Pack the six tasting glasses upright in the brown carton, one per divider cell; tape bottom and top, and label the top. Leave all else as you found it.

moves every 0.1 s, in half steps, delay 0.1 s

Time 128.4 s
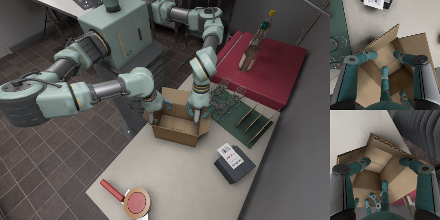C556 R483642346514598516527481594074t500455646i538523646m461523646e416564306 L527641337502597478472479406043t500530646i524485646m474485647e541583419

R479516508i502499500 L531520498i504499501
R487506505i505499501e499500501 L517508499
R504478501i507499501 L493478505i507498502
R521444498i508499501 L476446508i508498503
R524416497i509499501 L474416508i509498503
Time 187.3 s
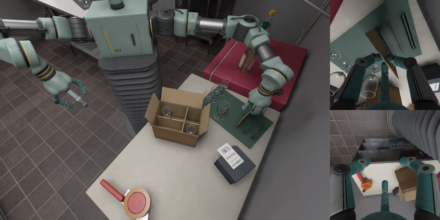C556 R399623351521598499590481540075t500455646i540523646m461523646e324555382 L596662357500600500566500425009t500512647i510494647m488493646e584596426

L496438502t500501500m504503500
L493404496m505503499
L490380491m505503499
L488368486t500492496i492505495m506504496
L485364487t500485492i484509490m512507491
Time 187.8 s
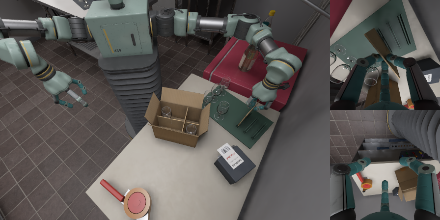C556 R399623351521598499590481540075t500455646i540523646m461523646e324555382 L595649356500600500566500425005t500513647i509495647m493496647e584593426

L478364486t500481490i480512486m516510487
L464368486500498500500
L433386488500494500500t500484491m515511488
L400406491499490499500e489456476
L376422493500488497500e488454478
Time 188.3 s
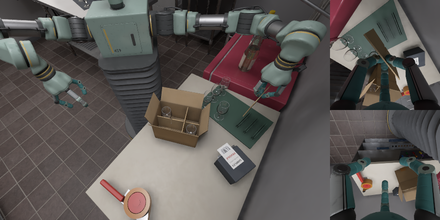C556 R399623351521598499590481540075t500455646i540523646m461523646e324555382 L590622353500600499567500426000t500509646i506495645m495496645e582584420

L367430495501488499500e483448471
L361444496500488500500
L358458496500488500500
L354474494500488500500e478478450
L351486495500488500500e473482440
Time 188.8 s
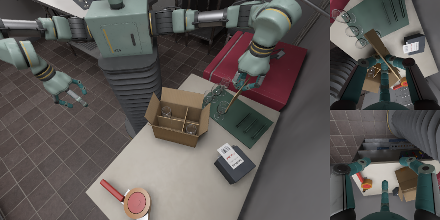C556 R399623351521598499590481540075t500455646i540523646m461523646e324555382 L563609351501600499573498432000t500509646i506496645m495496645e579576415

L351492495500490500500
L351496495500490500500
L351496495499490501500
L351498495499490501500m514512489
L351498495499490501500
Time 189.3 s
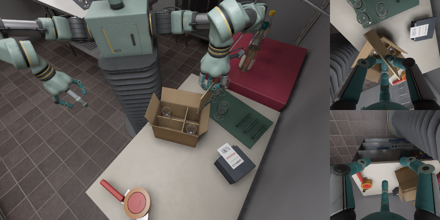C556 R399623351521598499590481540075t500455646i540523646m461523646e324555382 L532607350502600499578497437000t500509646i506496645m495496645e572573401

L353500496500490500500
L363512497500490500500
L379528496500492500500
L418556498499494501500
L457578499
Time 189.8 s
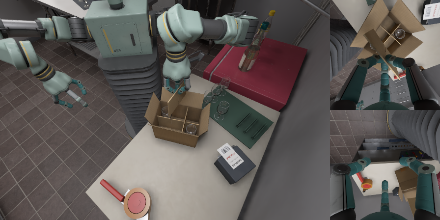C556 R399623351521598499590481540075t500455646i540523646m461523646e324555382 L502609348503600499582497443000t500509646i506496645m494496645e558573382

L487594502
L499592504
L502566504
L502534504
L500510503
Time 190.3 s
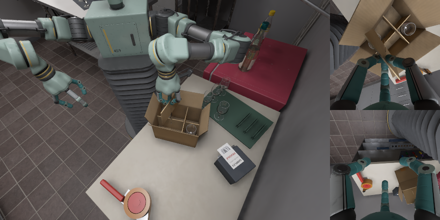C556 R399623351521598499590481540075t500455646i540523646m461523646e324555382 L497626348502600498583497444000t500509646i506496645m494496645e557586378

hold
hold
Lt501484491m513513489
hold
hold
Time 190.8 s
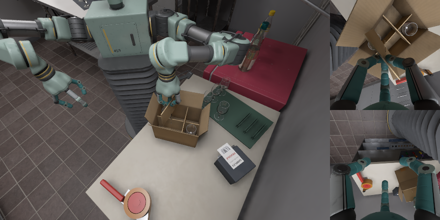C556 R399623351521598499590481540075t500455646i540523646m461523646e324555382 L497628348502600498583497444000t500509646i506496645m494496645e557587378

L503498503
L503498503
L503498503
hold
hold
L501512501497502500500
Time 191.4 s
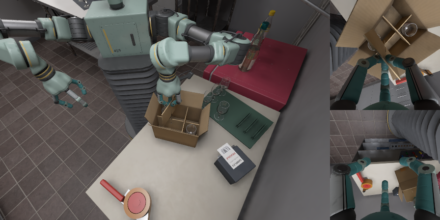C556 R399623351521598499590481540075t500455646i540523646m461523646e324555382 L497628348502600498583497444000t500509646i505496645m494496645e557587378

L501524501
L501532501497488500500
L499530501497472500500
L497526500497460500500
L497522500500456500500t501483490m512513490
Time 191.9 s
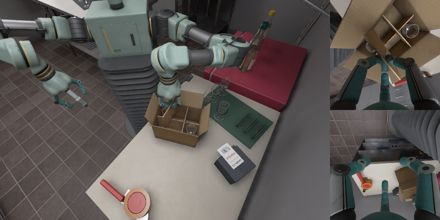C556 R399623351521598499590481540075t500455646i540523646m461523646e324555382 L498632348502600497586496448000t500509646i505496645m494496645e558591379

L499522499500466500500
L500524500500478500500
L500532500
L500542503
L500548503e500540503
